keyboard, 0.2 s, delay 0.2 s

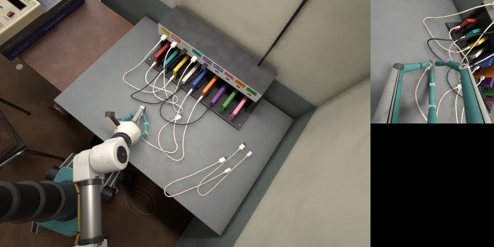R -97 820 305, 18 69 70, 98 -19 -6, 16, tips 0 -13 199, 13 8 199, -13 7 199. Base. Camera 841, 8 95 31, 100 -8 0

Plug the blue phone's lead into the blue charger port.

> a2 w2 i1 l3 z6
